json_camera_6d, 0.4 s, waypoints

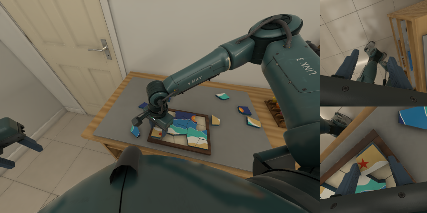R -8 101 487, 0 67 74, -76 -48 44, 56. L -399 144 325, 0 67 74, 71 -52 47, 56. Base. Head -13 48. Camera 486, 0 -67 -74
{"right": {"position": [-0.008, 0.101, 0.487], "rotation": [-0.647, 0.564, -0.514, -0.763, -0.478, 0.436], "gripper": 0.056}, "left": {"position": [-0.399, 0.144, 0.325], "rotation": [-0.704, -0.526, 0.477, 0.710, -0.525, 0.469], "gripper": 0.056}, "base": [0.000, 0.000, 0.000], "head": [-0.226, 0.836]}

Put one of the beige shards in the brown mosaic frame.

{"right": {"position": [-0.007, 0.106, 0.492], "rotation": [-0.647, 0.564, -0.514, -0.763, -0.478, 0.436], "gripper": 0.048}, "left": {"position": [-0.399, 0.144, 0.325], "rotation": [-0.704, -0.526, 0.477, 0.710, -0.525, 0.469], "gripper": 0.056}, "base": [0.000, 0.000, 0.000], "head": [-0.226, 0.836]}
